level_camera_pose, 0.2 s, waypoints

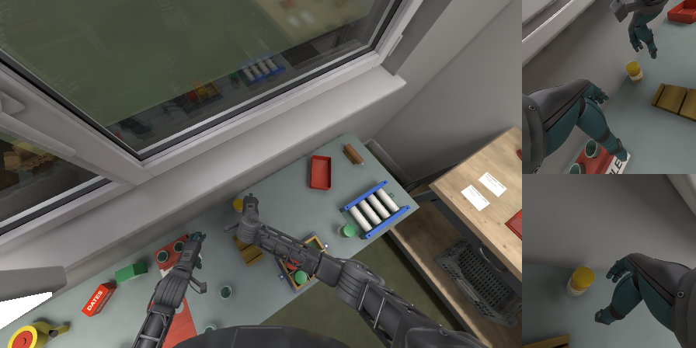R -55 860 160, 0 100 -1, 1 1 100, 70, tips 15 4 125, 24 89 125, 6 89 125, -10 40 66. L -241 821 -14, 0 100 0, 0 0 -100, 96, tips 15 12 123, 21 -106 124, 4 -106 125, -13 -107 122. Base. Head 0 69. Camera 1774, 0 93 36, 100 0 0
R486715290500600499501501600070t500500500i500500500m500500500r500500500 L440705246500600500500500400096t500500500i500500500m500500500r500500500 B500500500 E500500

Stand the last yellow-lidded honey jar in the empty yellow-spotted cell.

R479715296500600500500500600070t500499500
